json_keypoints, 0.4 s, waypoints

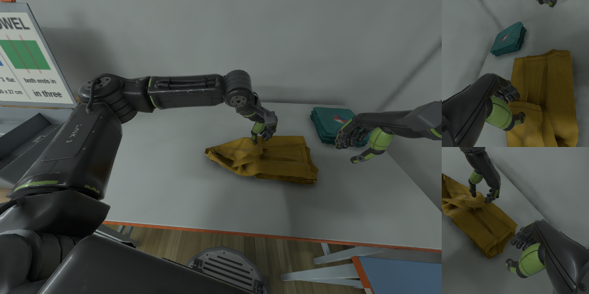R 412 -218 188, -1 0 -100, 92 39 -1, 30, tips 15 25 124, 21 69 125, 4 69 125, -12 70 121, -28 72 109. L 490 -14 105, 0 0 -100, -70 72 0, 30, tips 15 -24 124, 21 -69 126, 4 -70 126, -12 -70 121, -28 -72 109. Base. Camera 99 20 460, 65 18 -73, 27 -96 0
{"right": {"points": [413.1, -218.1, 307.6, 389.3, -228.0, 187.8, 435.0, -208.7, 187.4], "thumb": [15.0, 24.6, 124.1], "index": [21.1, 69.0, 125.2], "middle": [4.2, 69.3, 125.0], "ring": [-12.4, 70.0, 121.4], "little": [-27.8, 72.1, 109.3]}, "left": {"points": [490.4, -13.4, 224.6, 472.7, 3.9, 104.5, 507.6, -31.9, 104.6], "thumb": [15.1, -24.3, 124.4], "index": [21.1, -69.0, 125.6], "middle": [4.0, -69.5, 125.6], "ring": [-12.3, -69.9, 121.1], "little": [-27.6, -72.1, 109.1]}, "base": [0.0, 0.0, 0.000]}

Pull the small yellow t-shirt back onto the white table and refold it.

{"right": {"points": [412.6, -217.6, 307.4, 388.8, -227.4, 187.6, 434.6, -208.1, 187.2], "thumb": [15.1, 24.3, 124.2], "index": [20.8, 68.7, 125.2], "ring": [-12.5, 70.0, 121.5], "little": [-27.9, 72.0, 109.3]}, "left": {"points": [488.3, -11.9, 215.0, 465.1, -4.0, 94.9, 512.3, -20.4, 95.1], "thumb": [14.6, -24.5, 124.2], "index": [21.1, -68.9, 125.6], "middle": [3.7, -69.6, 126.0], "ring": [-12.4, -69.9, 121.1], "little": [-27.6, -71.9, 109.1]}}
